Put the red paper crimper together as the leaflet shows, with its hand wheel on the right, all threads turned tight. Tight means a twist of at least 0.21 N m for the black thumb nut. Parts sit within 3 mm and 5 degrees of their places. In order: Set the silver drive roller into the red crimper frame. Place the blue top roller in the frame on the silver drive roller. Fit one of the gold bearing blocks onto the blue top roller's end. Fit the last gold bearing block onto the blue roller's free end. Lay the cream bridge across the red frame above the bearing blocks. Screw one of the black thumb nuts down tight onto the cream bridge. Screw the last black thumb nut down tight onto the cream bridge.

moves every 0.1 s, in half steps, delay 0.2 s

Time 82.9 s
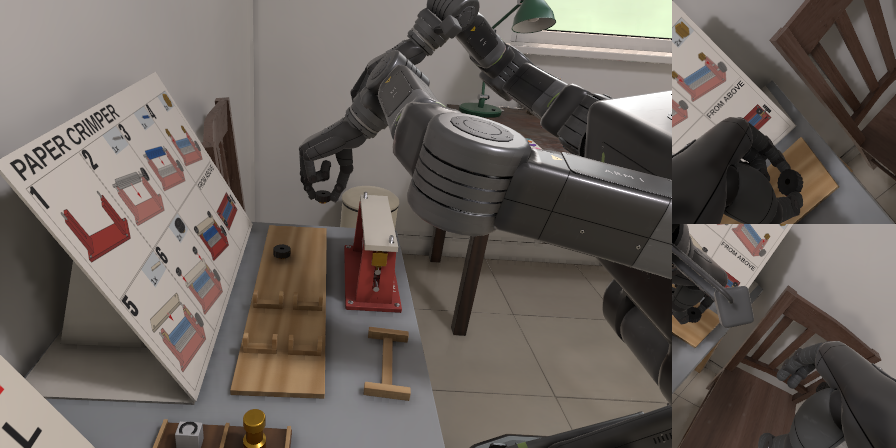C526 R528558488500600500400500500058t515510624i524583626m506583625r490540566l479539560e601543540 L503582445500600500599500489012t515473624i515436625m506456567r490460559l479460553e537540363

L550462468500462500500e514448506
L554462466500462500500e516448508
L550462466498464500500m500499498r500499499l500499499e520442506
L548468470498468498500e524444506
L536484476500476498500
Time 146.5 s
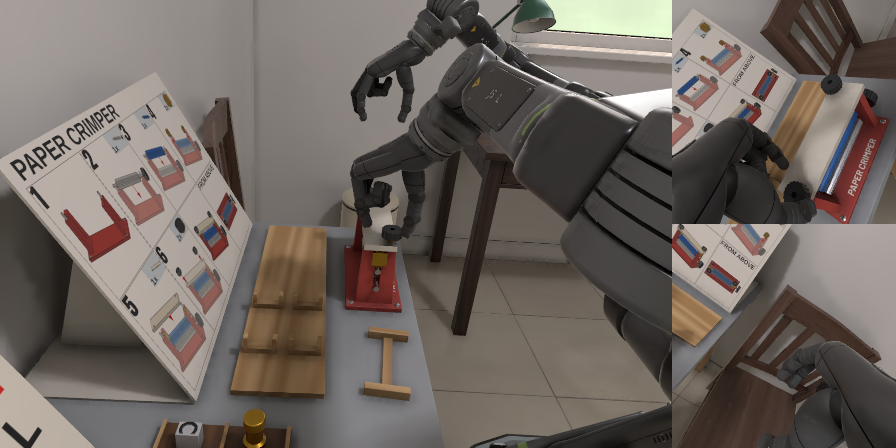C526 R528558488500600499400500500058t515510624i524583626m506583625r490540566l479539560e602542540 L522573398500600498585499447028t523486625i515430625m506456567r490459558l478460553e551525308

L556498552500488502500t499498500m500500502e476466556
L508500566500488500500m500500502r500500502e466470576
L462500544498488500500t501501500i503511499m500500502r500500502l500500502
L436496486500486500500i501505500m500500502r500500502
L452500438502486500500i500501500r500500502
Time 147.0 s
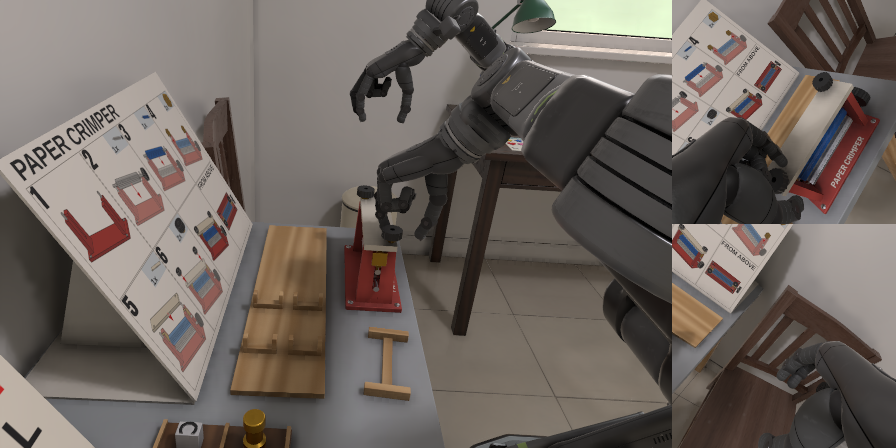C526 R528558488500600499400500500058t515510624i524583626m506583625r490540566l479539560e602543540 L529574402499600498590500456019t515477624i515428625m506457572r490459561l479460556e550522311

L504498430502486500500t497498500i499499500r500500502l500500502
L546500456500486502500t492492500r500500502
L566500518500488500500t496494499m500500501r500500502e494470532
L546498562498486500500t499498500l501500501
L496498564500488500500i501502500r500500501
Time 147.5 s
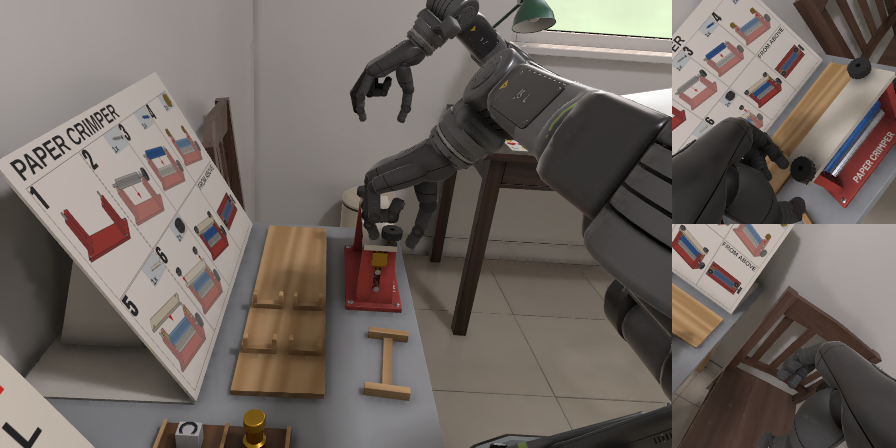C526 R528558487500600500400500500058t515510624i524583626m506583625r490540566l479539560e602542540 L527574394499600499594500467020t515478625i515429625m507457573r490459564l478460558e553523306

L454498534500488500500i502510500l501501501
L440498474500486500500
L464498432500486500500i500501500
L514498432500486500500e526500452
L554500466500486502500t492491499e514486486
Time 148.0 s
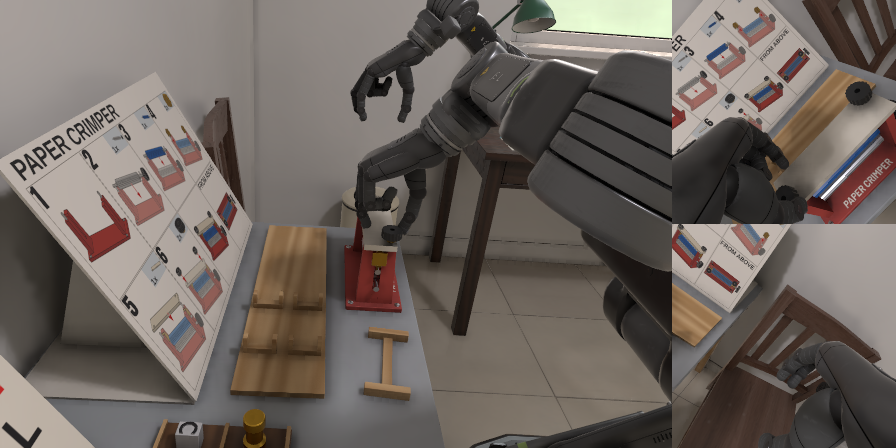C526 R528558488500600499400500500058t515510624i524583626m506583625r490540566l479539560e602542540 L523573401500600499598500478024t522482625i515430626m507457574r490459566l479461560e548520317

L562500528500488500500t497495499e490470546
L536498570500486500500t500499500
L484498562500488500500
L448498526500488500500i502511499
L444498462500486500500i501504500
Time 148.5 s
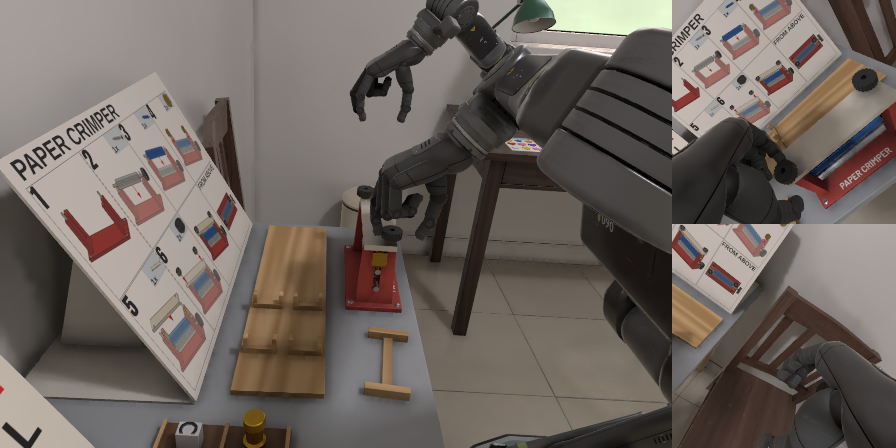C526 R528558487500600500400500500058t515510624i524583626m506583625r490540566l479539560e602543540 L530574401500600499599500490022t515477624i514422626m507457574r490459566l479461560e549517318

L474498424502486500500i500501500e522510440
L526498436500486500500e522494456
L558498476500486502500t493492499e510480500
L556500540500488502500t496494499e484476564
L522500574500488500500t499499499e472482590
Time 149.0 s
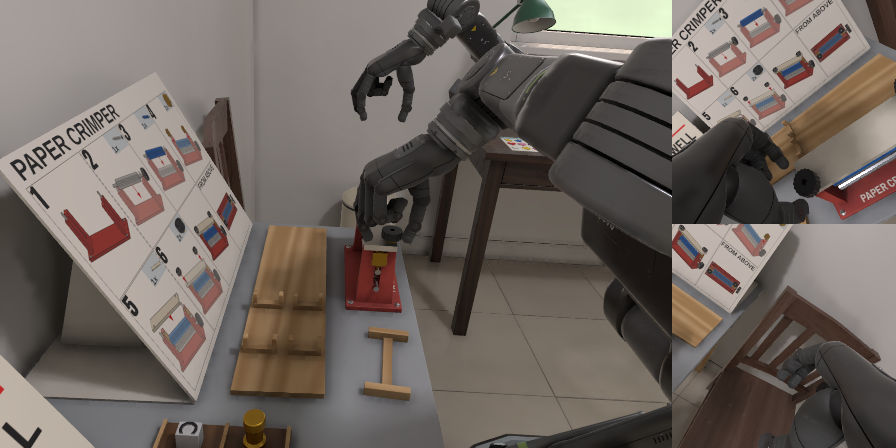C526 R528558487500600500400500500058t515510624i524583626m506583625r490540566l479539560e602543540 L525574394500600499600500501021t516479625i515430625m507457574r490459566l479461560e550518315

L472498558500488500500t499500500e478492564
L446500512500488498500i502510499
L454498452500486500500
L490498420502486500500i500501500
L536498442500486502500i500499500
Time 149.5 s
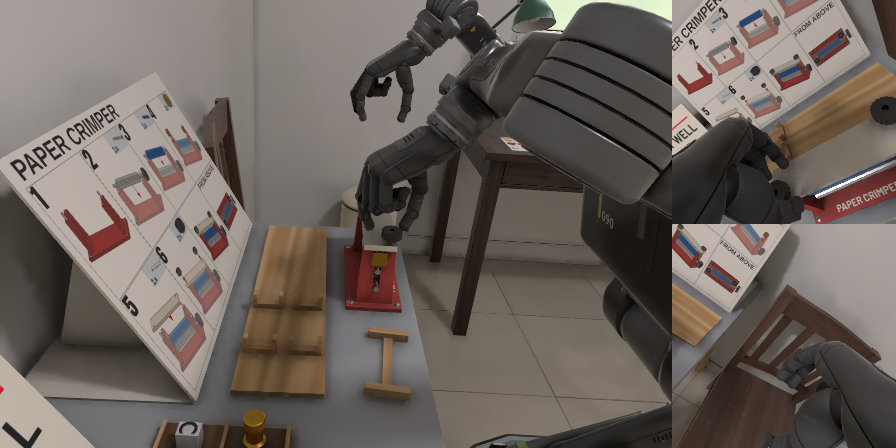C526 R528559488500600499400500500058t515510624i524583626m506583625r490540566l479539560e602542540 L523574402500600499599500512019t515477624i515430625m507457574r490459566l479461560e546515327

L560498488500486502500t493491499
L546498550500488500500t497495499e486476574
L508498576498488500500t500499500e480480594
L464498550500488500500
L444500500500488500500i502510499
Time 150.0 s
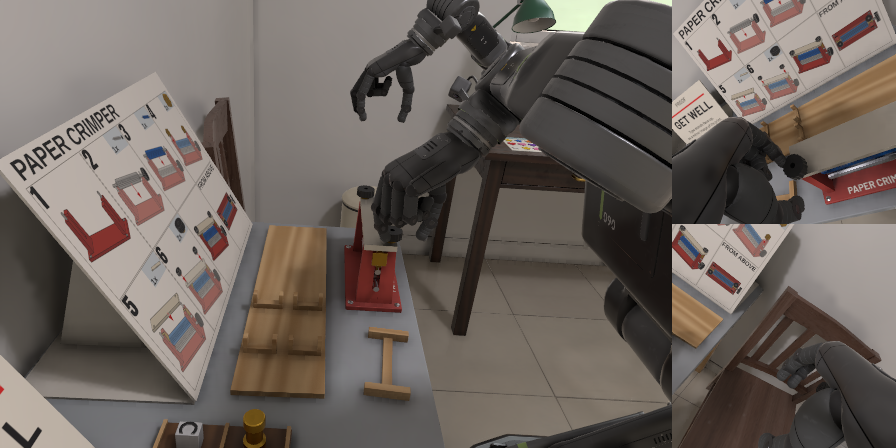C526 R528558487500600500400500500058t515510624i524583626m506583625r490540566l479539560e602542540 L530574398500600499597501524022t515477624i513422626m507457574r490459566l479461560e548514324

L462498442502486500500i500504500
L498498416502486500500i500501500
L516498434
L508498462t492490499
Lt496492498
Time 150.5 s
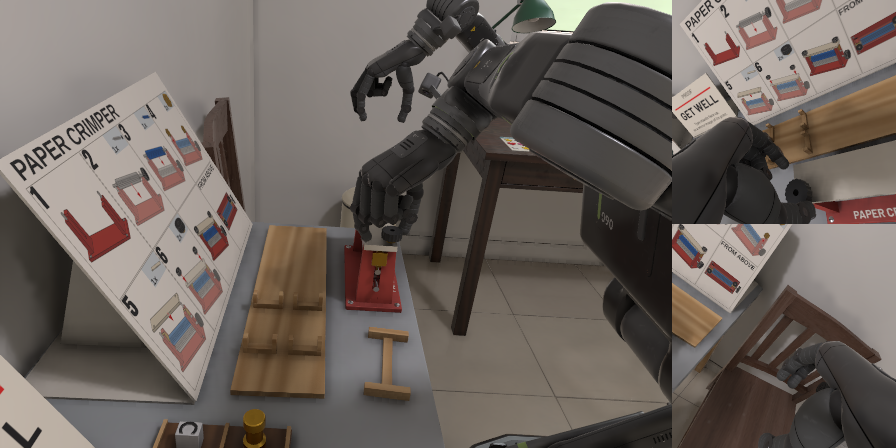C526 R528558488500600499400500500058t515510624i524583626m506583625r490540566l479539560e602543540 L524574394500600500594500534028t521486625i515429625m507457574r490459566l479461560e547515325

Lt499498499
hold
hold
L534498514e498488522
L556498536e494480546
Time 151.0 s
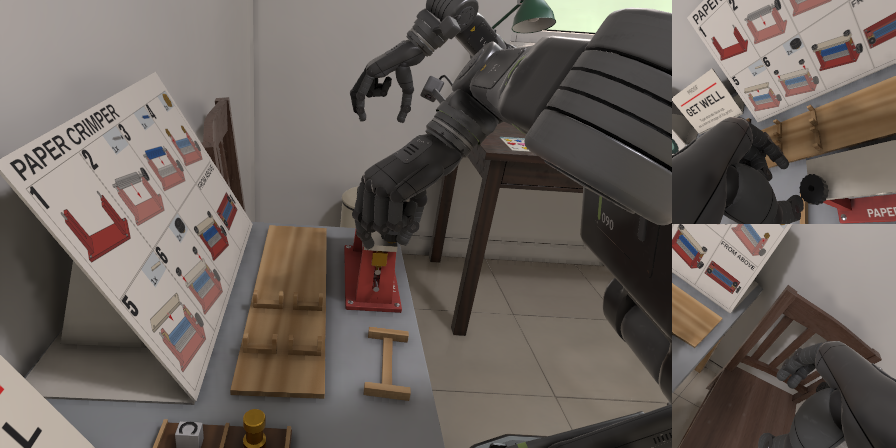C526 R528558488500600499400500500058t515510624i524583626m506583625r490540566l479539560e602543540 L524574392500600499594500534019t515476624i515429625m507457574r490459566l479461560e548515322

L542498564e488480578
L500500574
L456500544
L442500496i502512499
L462496440
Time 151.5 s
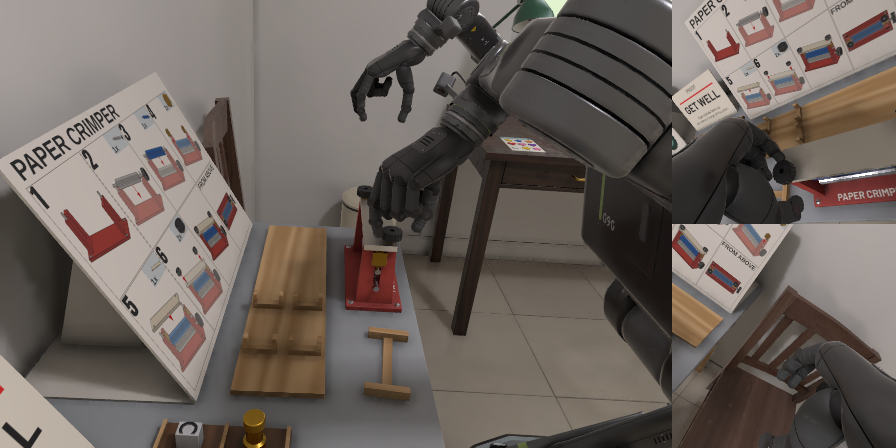C526 R528558487500600500400500500058t515510624i524583626m506583625r490540566l479539560e602543540 L529574403500600499594500535022t515477624i514422626m507457574r490459566l479461560e547512333

L506496420i500501500
L546498450t498498500
L562500498e504484512
L538500554t497495500e490480564
L498498576t499499500
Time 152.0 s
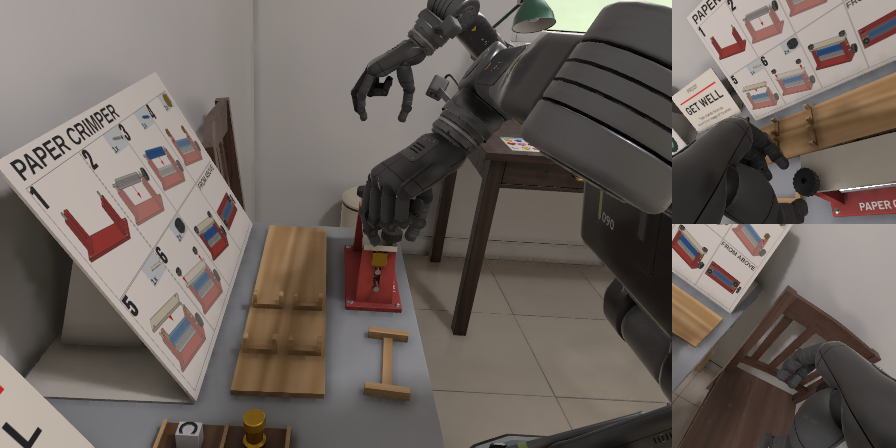C526 R528558487500600500400500500058t515510624i524583626m506583625r490540566l479539560e602543540 L527574394500600500594500534021t516479624i515430625m507457574r490459566l479461560e548515324

L458498548
L442500496i502511499
L464498440
L504498418i500501500
L548498452
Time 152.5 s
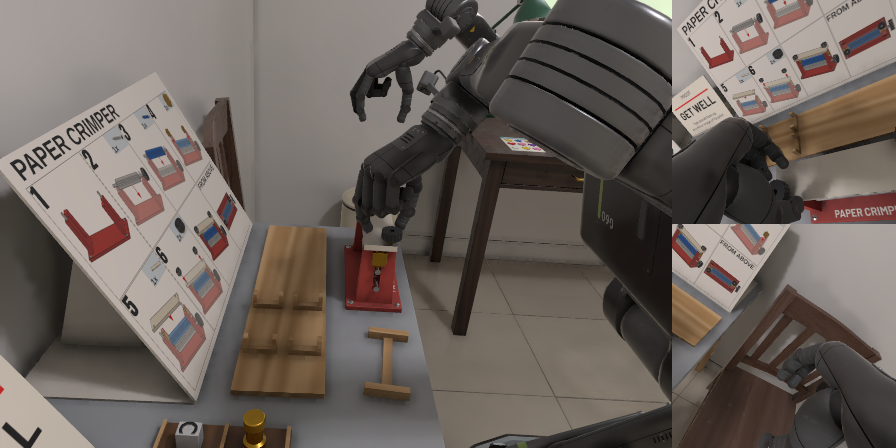C526 R528559488500600499400500500058t515510624i524583626m506583625r490540566l479539560e602543540 L522574402500600499594500534019t515477624i515430625m507457574r490459566l479461560e546514333

L562500498t493491499i500499500e506482518
L540498556t497495499
L498498576t500499500
L456498546
L442500496i502511499
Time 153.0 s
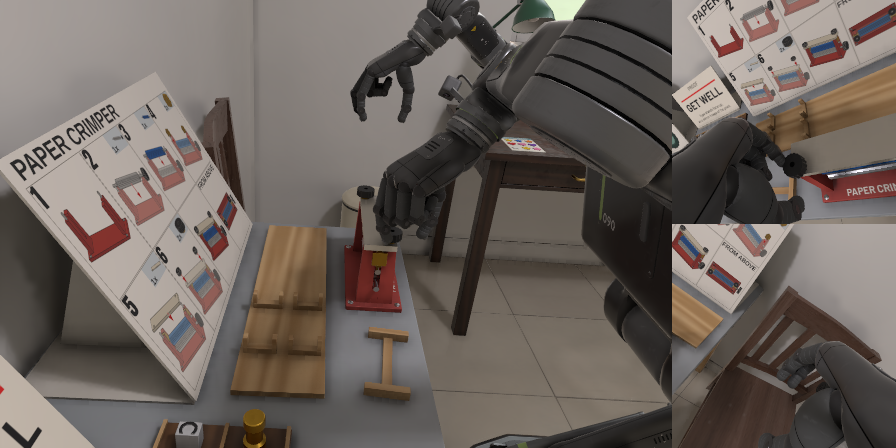C526 R528558487500600500400500500058t515510624i524583626m506583625r490540566l479539560e602543540 L530574399500600499594501535023t515477624i513421626m507457574r490459566l479461560e548512329

L464498440i500504500
L504498418i500501500
L548498450e518490462
L562500498t492491499
L538498556t496494499
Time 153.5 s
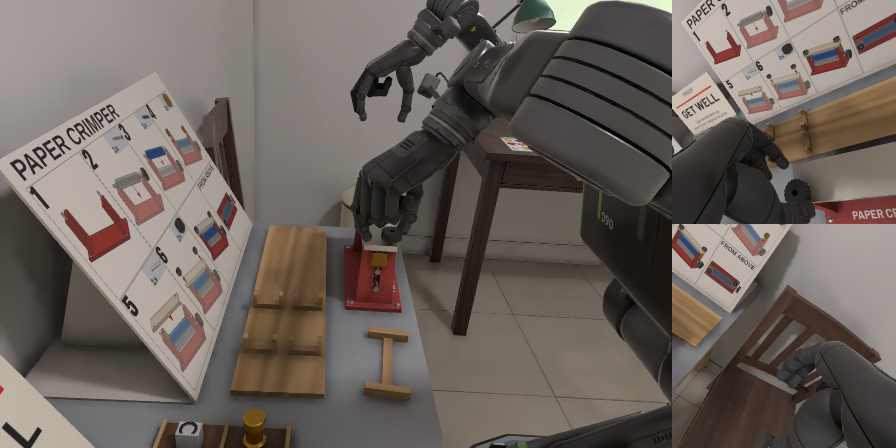C526 R528558488500600499400500500058t515510624i524583626m506583625r490540566l479539560e602543540 L524574394500600500594500534027t521485625i515429625m507457574r490459566l479461560e547515326

L500498578t499498500
L458498548i501503500
L442500496t500501500i502511499
L464498438t501501500i501504500
L504498420i500501500e522500426
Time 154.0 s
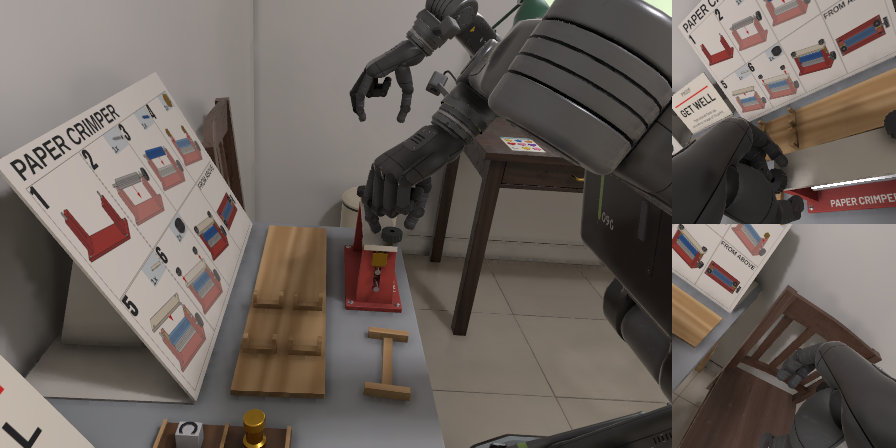C526 R528559488500600499400500500058t515510624i524583626m506583625r490540566l479539560e602543540 L526574404500600499594500534019t515476624i515428625m507457574r490459566l479461560e546513335

L548498452
L562500500t492491499
L540500554t496494499
L498498576t499498500
L456498546i501503500
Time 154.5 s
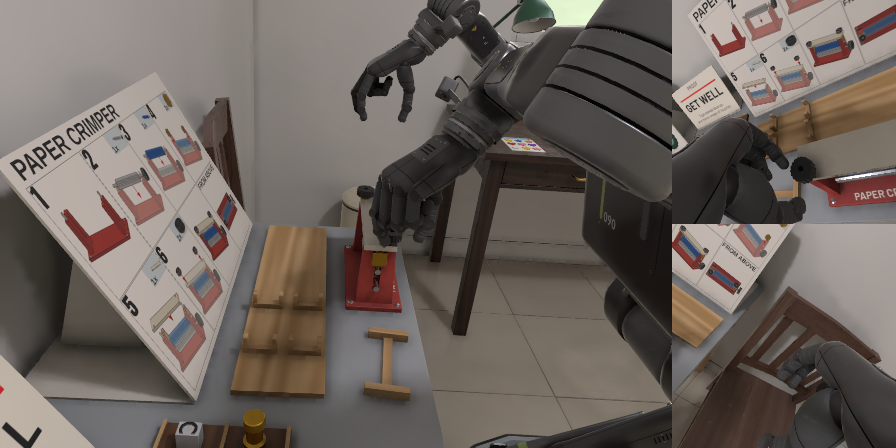C526 R528558487500600500400500500058t515510624i524583626m506583625r490540566l479539560e602542540 L530574396500600500594500534020t515478624i515429625m507457574r490459566l479461560e548513325

L442498498i502511499
L464498440e512508440
L506498420t500501500i500501500e522502426
L548498450e518490462
L562500498t492492499
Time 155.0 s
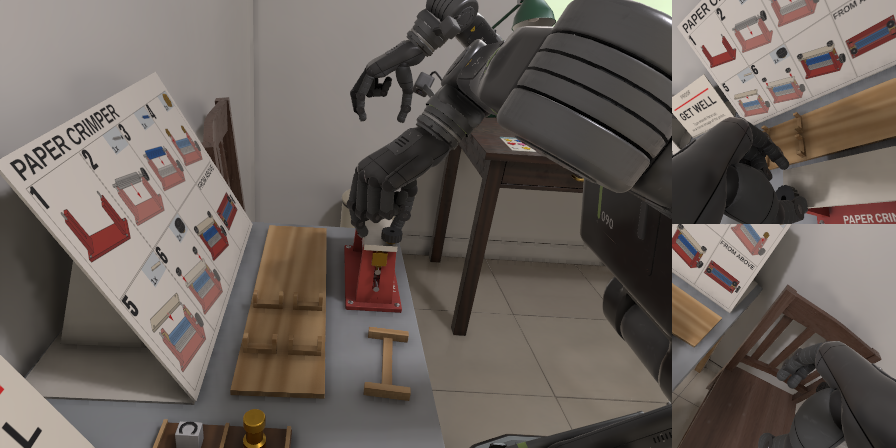C526 R528559488500600499400500500058t515510624i524583626m506583625r490540566l479539560e602542540 L522574398500600500594500534023t522482625i515430625m507457574r490459566l479461560e546514330

L538498554t497495499
L500500578t499498500
L456498548
L442500498i502511499
L464498438t501500500e512508438
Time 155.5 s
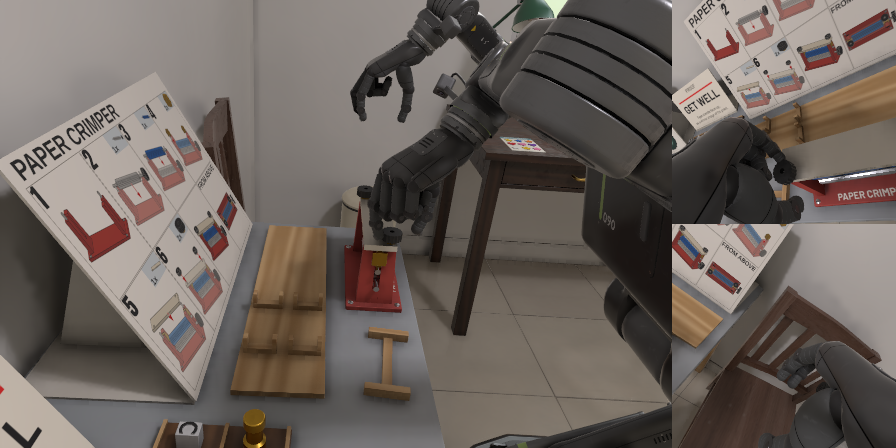C526 R528558487500600500400500500058t515510624i524583626m506583625r490540566l479539560e602543540 L529574403500600499594500535022t514477624i514422626m507457574r490459566l479461560e547512333

L500498416i500501500
L516496434
L508498462
Lt495491498
Lt498498500
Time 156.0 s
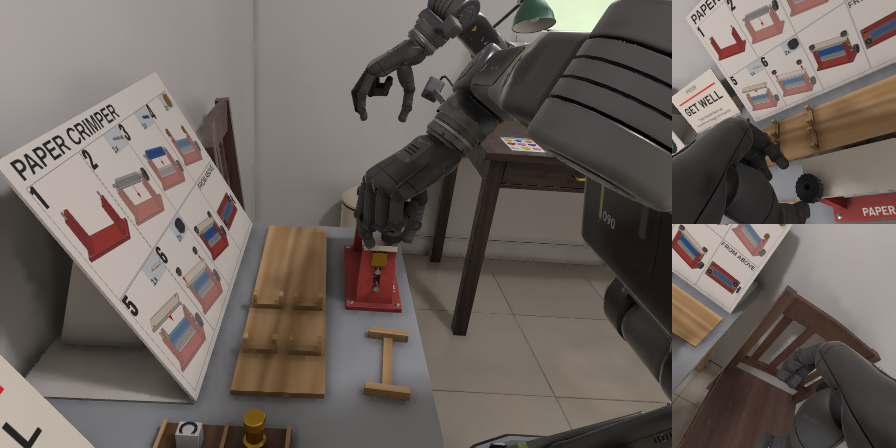C526 R528558487500600500400500500058t515510624i524583626m506583625r490540566l479539560e602542540 L524574392500600500594500534022t517480625i515429625m507457574r490459566l479461560e548514323

Lt499500500
L504498498t501501501
Lt501501500
L504500496
hold
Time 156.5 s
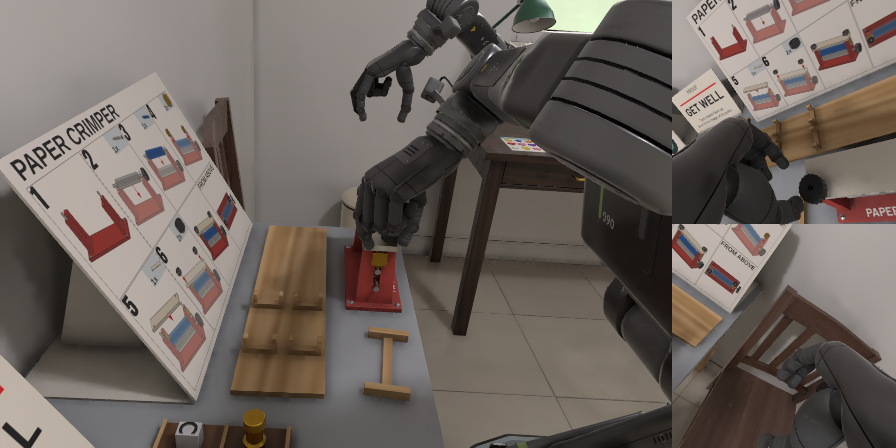C526 R528558488500600499400500500058t515510624i524583626m506583625r490540566l479539560e602542540 L524574392500600500594500534019t514477625i515429625m507457574r490459566l479461560e549514322

hold
hold
L532498514
L556498534
L542498564
L500498574
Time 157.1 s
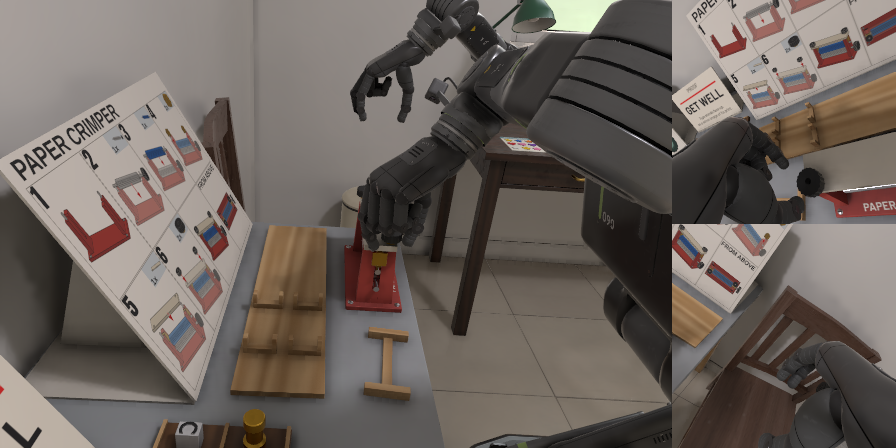C526 R528558488500600500400500500058t515510624i524583626m506583625r490540566l479539560e602542540 L527575393500600500594500534019t515477624i515429625m507457574r490459566l479461560e549514323

L458498546e488504544
L442498502i502512499e498508494
L472498468
L516498464i500501500
L532498478
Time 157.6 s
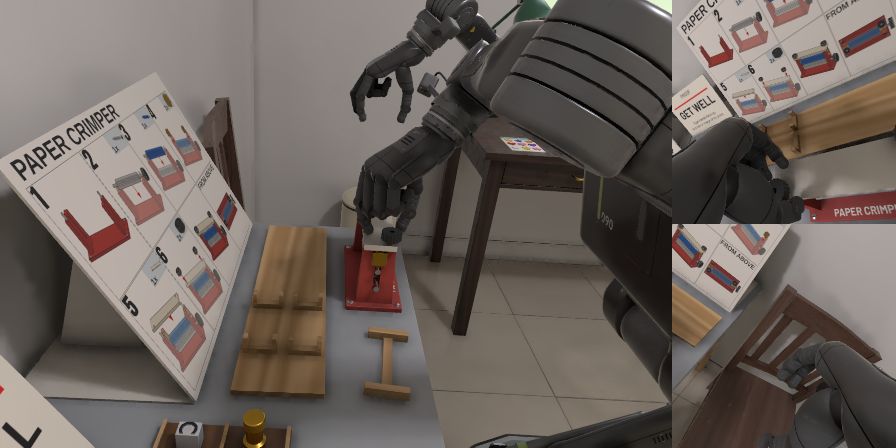C526 R528559488500600499400500500058t515510624i524583626m506583625r490540566l479539560e602543540 L523574402500600499594500534019t515477624i515429625m507457574r490459566l479461560e546513334

hold
hold
hold
hold
hold
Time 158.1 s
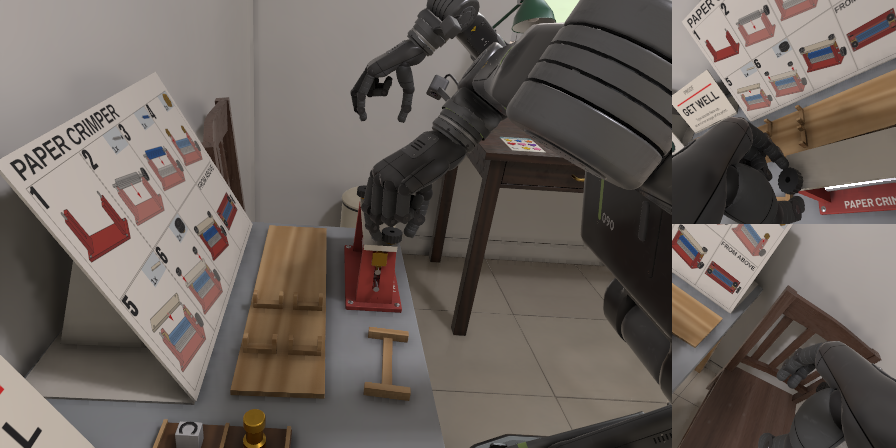C526 R528558488500600499400500500058t515510624i524583626m506583625r490540566l479539560e602543540 L526574399500600500594500534020t515478624i515429626m507457574r490459566l479461560e547513329

L502500498t500497500i500504500
L502502498t500492500i500506500
Lt500490500i500506500
L502500498500502500500t500495500
L502498498500514500500t500496499i501507499
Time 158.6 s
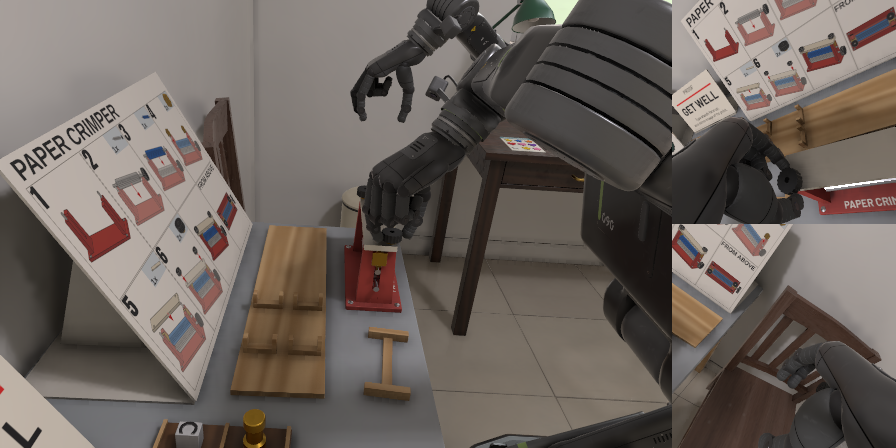C526 R528558488500600499400500500058t515510624i524583626m506583625r490540566l479539560e602543540 L526575398500600500594500534013t515473624i515433626m507457574r490459566l479461560e547513329

L502498498500526500500t502485495i503518494m500500498r500500498l500499498
L502498498500534500500t503475490i505528489m500500497r500500497l501500497
L502498498500534500500t502472489i505529488m500500497
L504498500500534500500t501471489i505530488m500500497r500500497l501500497
L502498500502534500500t501472489m500500497r500500497e510506466
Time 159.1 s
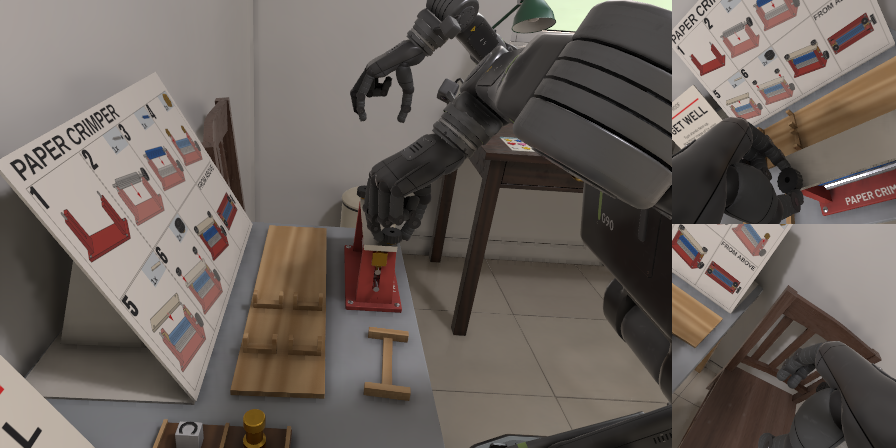C526 R528558488500600500400500500058t515510624i524583626m506583625r490540566l479539560e602543540 L526575398500600499598500518010t517471624i517435626m507457572r490459563l479461557e547515325

L502498500500536500500m500500497l500500498
L502498498500536500500m500500497r500500497l500500498
L502498500500536500500
L502498500502536500500t500474490i506529488m500500497r500499497l500499498
L502498500502536500500t499474490i505528488m500500497l500499498
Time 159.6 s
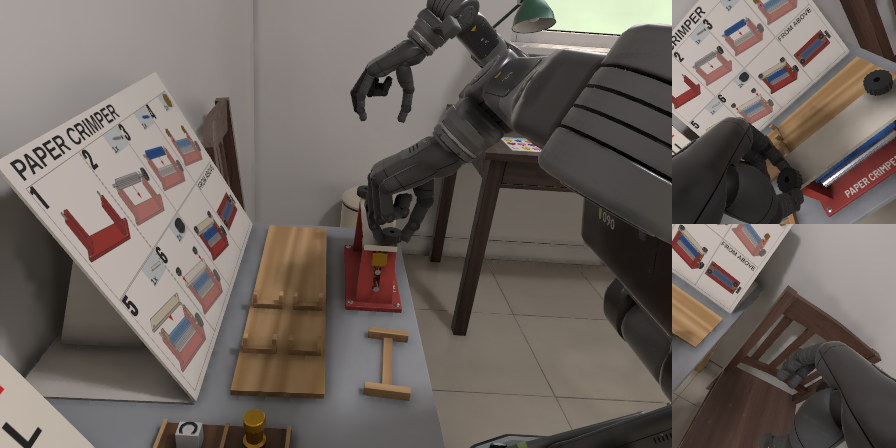C526 R528558488500600499400500500058t515510624i524583626m506583625r490540566l479539560e602543540 L526575398500600499599500490010t517470624i515435626m507457567r490460560l479461554e549517318

L504498498502534500500
L504498500500526500500
L504498502500518500500i501529488m500499499r500499499l500499499
L504498504500514500500t500472489i499530487
L504498502502514500500
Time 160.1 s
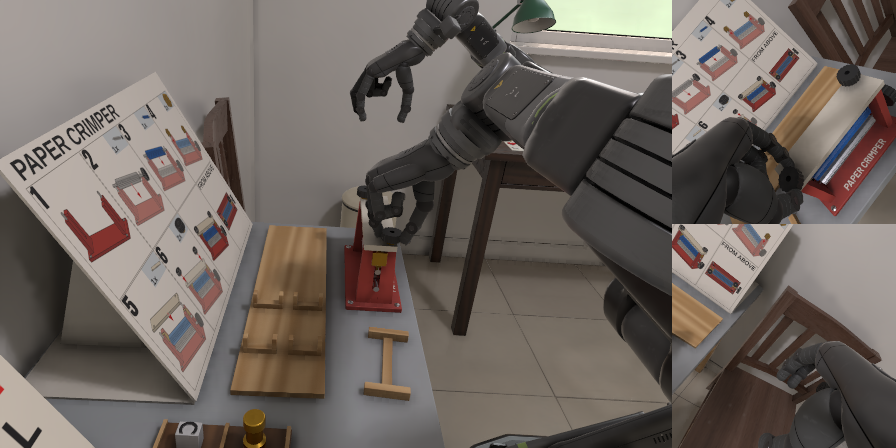C526 R528558487500600500400500500058t515510624i524583626m506583625r490540566l479539560e602543540 L526575398499600499594500465010t517470624i521435626m507457564r490459557l479460552e551521310

L504498498502512500500t502472489m500499499r499499499
L502498498500514500500
L504498500500520500500t502473490i504529488
L504498500500528498500
L504498500500526498500
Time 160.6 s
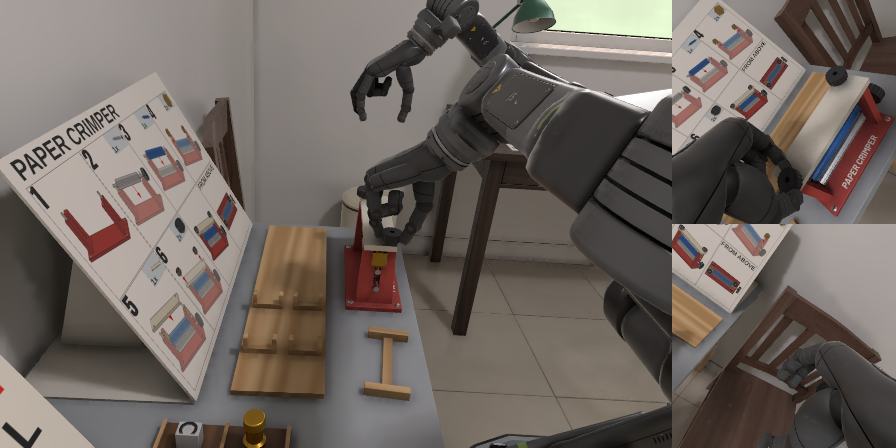C526 R528558488500600500400500500058t515510624i524583626m506583625r490540566l479539560e602543540 L526575398499600499589501455011t517471624i517435626m507455563r490458556l478459551e552523308

L504498500500520500500t499474490i505528489
L504498500500514500500
L504498500502512500500e504498494
L502498498500512500500
L502498496500514500500t499473489i498528487
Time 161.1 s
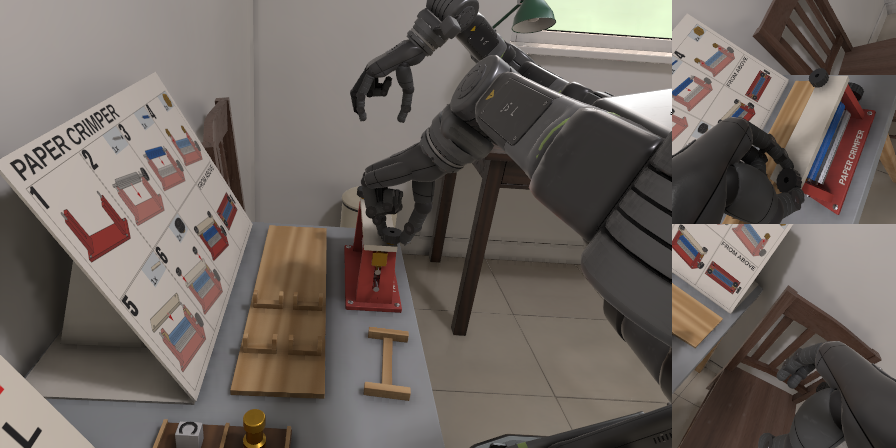C526 R528558488500600499400500500058t515510624i524583626m506583625r490540566l479539560e602543540 L527575399499600500580500440010t518470624i521436626m507455563r490457556l478459551e553526305

L498498494500520500500t501472489
L496498494500526500500
L496496492500532500500t503473489
L496498492500534500500t503475490i500524489
L496498492500534500500t502477491i500522490
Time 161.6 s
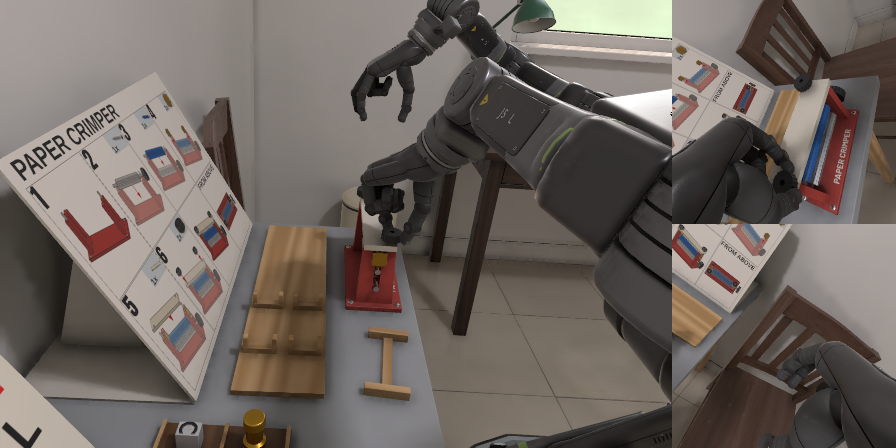C526 R528558488500600499400500500058t515510624i524583626m506583625r490540566l479539560e602543540 L527575399499600500569500428008t516469624i520439625m507455563r490457556l478459551e553527303

L496498492500534500500t500478492i500521491
L496496492500534500500t499479492
L496498492500534500500t498478492i503523491
L494498492500534502500
L496496492500534502500
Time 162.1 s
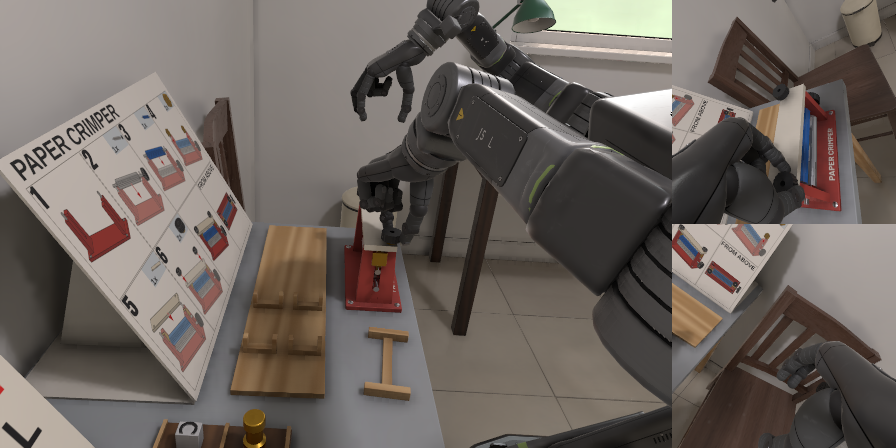C526 R528558488500600499400500500058t515510624i524583626m506583625r490540566l479539560e602543540 L527575399500600500545500411008t520469624i515437625m507455563r490457556l478459551e554532300

L498496494500536500500t494478492i501525490e494512504
L494496494498534500500t493478491i499525489
L492498496498534500500t494479492i498522490
L490496496500534502500t496482493i496515493
L486496494500534502500t496486495i498514494
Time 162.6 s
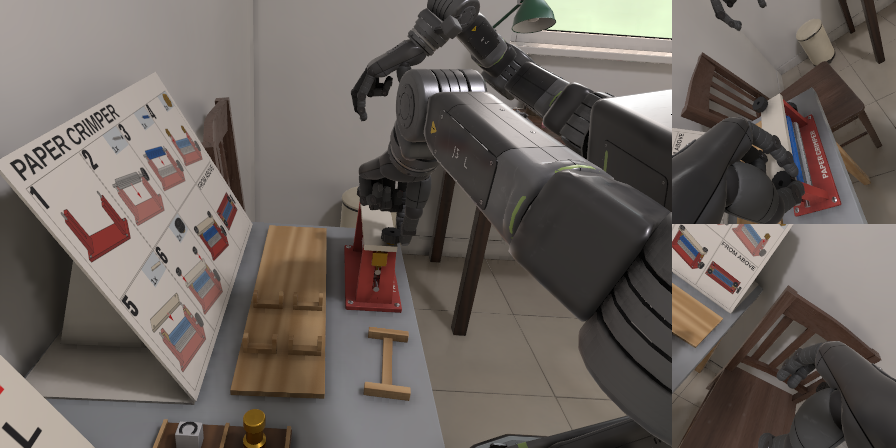C526 R528558488500600499400500500058t515510624i524583626m506583625r490540566l479539560e602543540 L528575399500600500518500402000t521464623i523445624m507455563r490457556l478459551e553536300

L482496492500534502500t495491497i500511496
L484496494500534500500t494494498i499509497
L484496494500532502500t494497499i500508497
L484496494500532502500t493500500i500505498
L484498494500534502500t492502501i500503499e486504522
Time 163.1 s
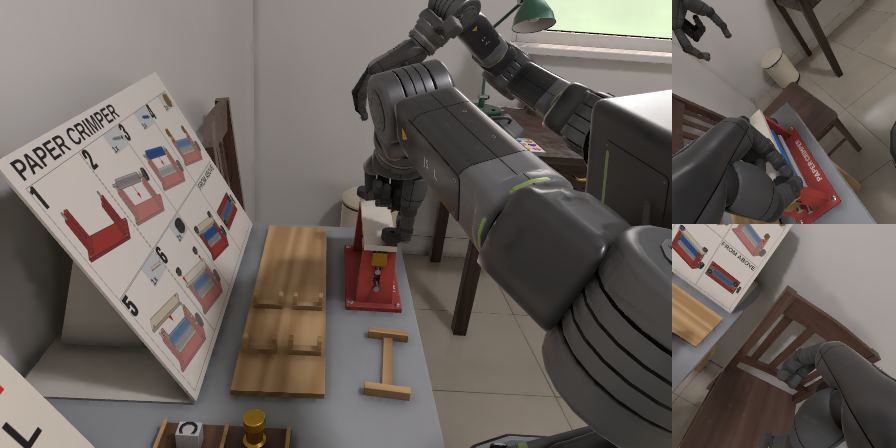C526 R528558488500600499400500500058t515510624i524583626m506583625r490540566l479539560e602543540 L529575399500600500488500401000t523460622i516443624m507455563r490457556l478459551e549540304

L484498494500534500500t491504501i500502499m500500501r500500501
L484498494500534500500m500500502l501500501
L486498496500534502500i500503499m500501503r500500502l501500502
L486498496500532502500t490504501i500505499
L486498498500522502500t490502501i501507498m499500500
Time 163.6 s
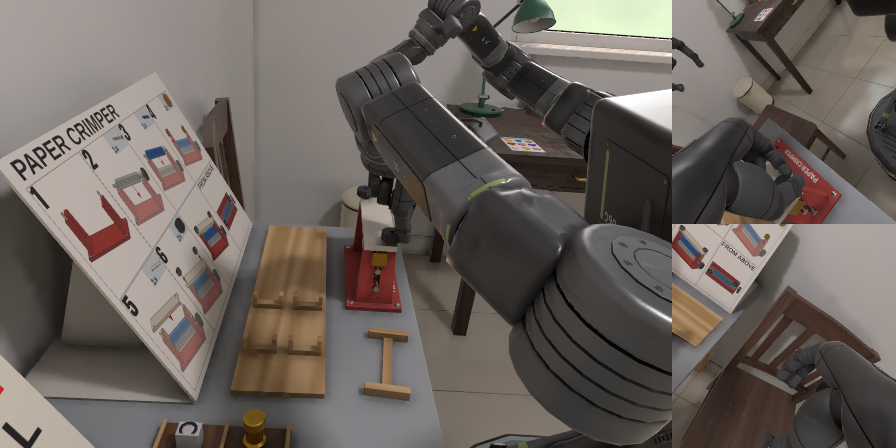C526 R528558488500600500400500500058t515510624i524583626m506583625r490540566l479539560e602542540 L528575399500600500461500408000t526459621i516441625m507455564r490458557l478459552e546543308

Lt489501501i501508498m500499499r500500499l500500499
Lt489501501m500499498
Lt489501501r500499498
L488498498t489503501i501506498
L498500498500500500500m500500501
Lr500501501
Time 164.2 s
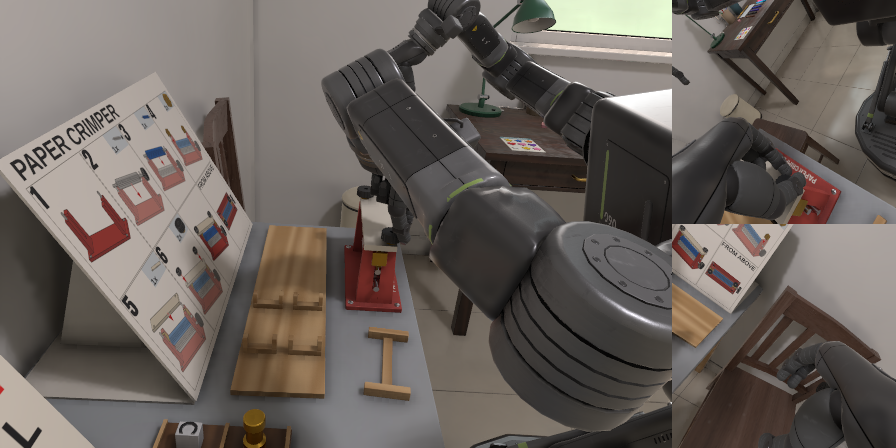C526 R528558488500600500400500500058t515510624i524583626m506583625r490540566l479539560e602543540 L528575398500600500449500414000t527458622i516440625m507455563r490457557l478459552e544544312

Lt489503501m500501501l501500501
Lt490502501
L500498498500500500500
hold
hold
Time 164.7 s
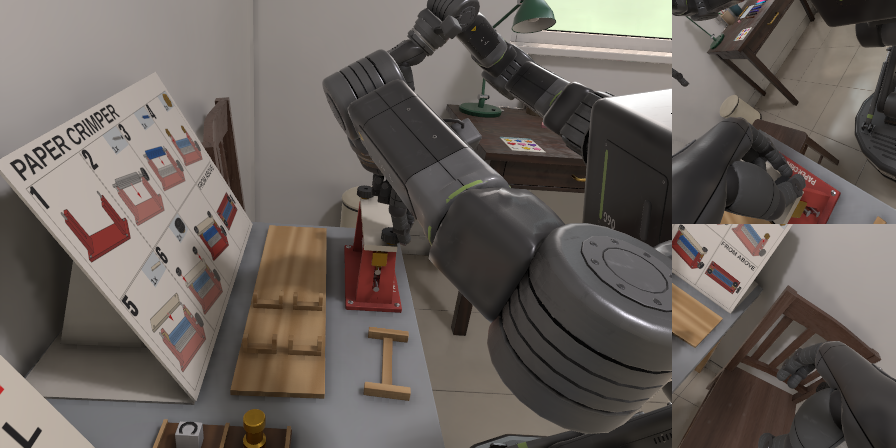C526 R528558488500600499400500500058t515510624i524583626m506583625r490540566l479539560e602543540 L529575399500600501449501414000t526459622i516442625m507456564r490458558l479459552e544544311

Lm500500501
hold
Lt493503501i500502500r500500501l500500501
Lt492510502i499495501m499499503r500500503l501502502
Lt491516502i499487501m499500504r500501504l500501503
Lt491518502i499486501m500502506r500503505l501502506
Lt490518501m500502505r500502504
Lt490513500m500500505r500501503l500501504
